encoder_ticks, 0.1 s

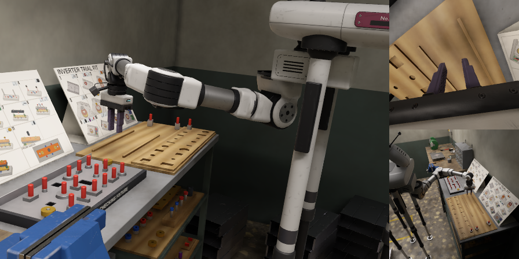R joints -57 99 87 96 81 92 60, 763 80 949, 0 0 -100, 99 -15 0, 30. Torso joints 617. Camera -30 1107 1294, 42 -87 -25, -89 -45 9
1396,3169,3035,3142,2974,3098,2726,30,617

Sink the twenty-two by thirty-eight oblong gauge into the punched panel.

1473,3170,3039,3118,2971,3093,2695,30,617
